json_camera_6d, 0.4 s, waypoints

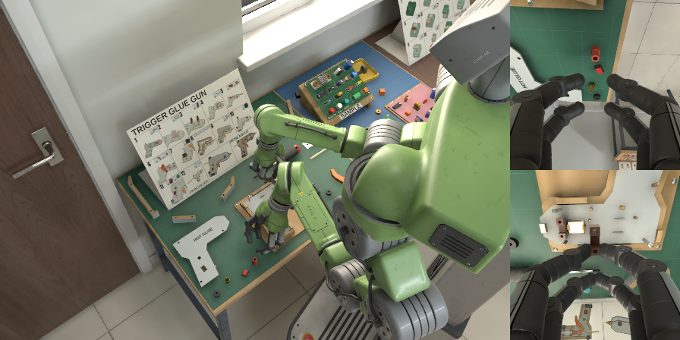R 42 11 1428, 0 58 81, -79 50 -36, 4, tips 18 -9 147, 18 11 147, -18 5 145, -18 -5 145. L 12 204 1265, -32 74 60, 62 64 -46, 23, tips 18 20 147, 18 -19 146, -18 -20 146, -18 19 146. Base. Camera 2009, 0 -58 -81
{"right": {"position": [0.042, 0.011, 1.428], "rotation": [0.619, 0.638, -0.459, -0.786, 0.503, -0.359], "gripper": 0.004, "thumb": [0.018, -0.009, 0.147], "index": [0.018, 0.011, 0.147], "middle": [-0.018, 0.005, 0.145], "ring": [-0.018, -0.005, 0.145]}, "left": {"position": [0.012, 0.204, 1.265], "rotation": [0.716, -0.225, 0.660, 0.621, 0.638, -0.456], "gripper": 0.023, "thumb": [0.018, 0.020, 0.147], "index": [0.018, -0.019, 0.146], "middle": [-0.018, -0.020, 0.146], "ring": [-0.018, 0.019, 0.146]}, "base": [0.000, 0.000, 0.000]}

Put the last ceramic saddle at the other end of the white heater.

{"right": {"position": [0.041, 0.011, 1.431], "rotation": [0.618, 0.637, -0.461, -0.786, 0.503, -0.359], "gripper": 0.000, "thumb": [0.018, 0.004, 0.140], "index": [0.018, -0.009, 0.138], "middle": [-0.018, -0.009, 0.137], "ring": [-0.018, 0.009, 0.137]}, "left": {"position": [0.011, 0.203, 1.267], "rotation": [0.717, -0.224, 0.660, 0.621, 0.637, -0.457], "gripper": 0.023, "thumb": [0.018, 0.020, 0.147], "index": [0.018, -0.019, 0.146], "middle": [-0.018, -0.019, 0.146], "ring": [-0.018, 0.020, 0.146]}, "base": [0.000, 0.000, 0.000]}
